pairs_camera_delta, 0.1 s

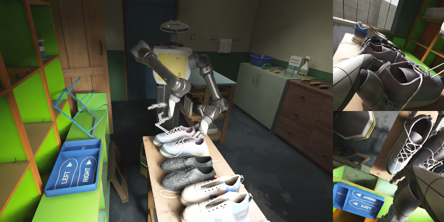R -73 26 1064, -94 33 12, 35 87 35, 62, tips 10 0 134, 17 109 134, 7 47 80, -11 43 71. L 131 161 1152, -80 58 17, -11 -41 90, 66, tips 12 -7 134, 28 -89 135, 9 -90 135, -10 -93 131. Base. Camera 869, 5 -90 -43

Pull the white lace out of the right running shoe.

R: position x=-6 y=-3 z=-5 rotation rx=-0.1 ry=+0.0 rz=+0.6 grip=-14 thumb thumb_x=+0 thumb_y=+0 thumb_z=+0 index index_x=+0 index_y=-17 index_z=+2 middle middle_x=+0 middle_y=+0 middle_z=+0 ring ring_x=+0 ring_y=-1 ring_z=+0 | L: position x=+5 y=+17 z=+10 rotation rx=+1.1 ry=+0.3 rz=-0.6 grip=-15 thumb thumb_x=+5 thumb_y=-50 thumb_z=-12 index index_x=-5 index_y=+30 index_z=-6 middle middle_x=-3 middle_y=+19 middle_z=-3 ring ring_x=-1 ring_y=+7 ring_z=+0 | base forward=+0 left=+0 turn_left=+0.0
